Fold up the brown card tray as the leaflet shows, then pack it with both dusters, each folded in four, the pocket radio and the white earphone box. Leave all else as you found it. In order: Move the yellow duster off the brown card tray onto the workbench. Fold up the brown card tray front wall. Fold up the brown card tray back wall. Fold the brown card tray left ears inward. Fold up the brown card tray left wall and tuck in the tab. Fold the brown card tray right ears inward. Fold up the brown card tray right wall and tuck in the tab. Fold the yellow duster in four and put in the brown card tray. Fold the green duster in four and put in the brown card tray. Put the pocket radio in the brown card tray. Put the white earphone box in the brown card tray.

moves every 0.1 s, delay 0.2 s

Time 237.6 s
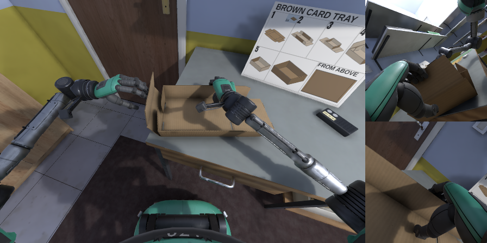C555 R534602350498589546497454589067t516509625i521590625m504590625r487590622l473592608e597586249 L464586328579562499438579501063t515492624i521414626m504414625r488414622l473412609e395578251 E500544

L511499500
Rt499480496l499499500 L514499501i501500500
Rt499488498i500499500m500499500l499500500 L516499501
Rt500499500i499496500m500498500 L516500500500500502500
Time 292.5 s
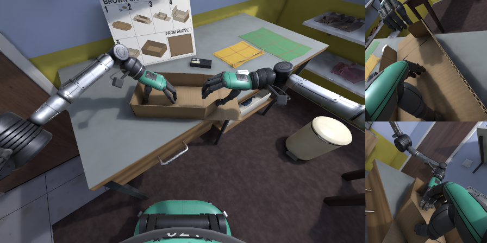C555 R528591337442581501419442502055t516511624i521581625m504582625r487582621l473585609e609557266 L476607348503600500400503503096t515513623i521394624m504392625r487393621l472396602e411564280 E500544

R481501510
R480502508 Lm499500500
R479502505t499502499
R480501503 Lt499495501
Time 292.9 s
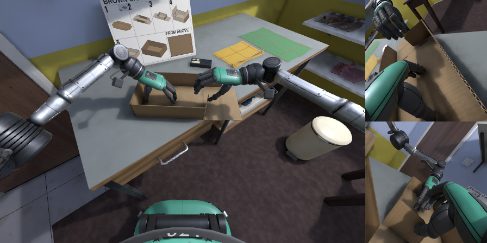C555 R520591341442581501419442502056t515510625i521581625m504582625r487582621l473585609e604558271 L476607348503600500400503503096t515513623i521394624m504392625r487393621l472396602e411564280 E500544

R482501500e495499505
R484501499e497499504
R487502498t500502500e498499503 Lm500501501
R489502497500500501500
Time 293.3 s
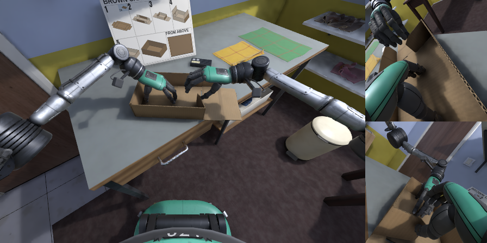C555 R512591342442581501419442502055t514511624i521581625m504582625r487582621l473585609e601558274 L476607348503600500400503503096t515513622i521394624m504392625r487393621l472396602e411564280 E500544

R491501497t501502500 Lt500494502
R493502497 Lt500493502
R495502499t501501500
R497502499 Lt500492502m500502501
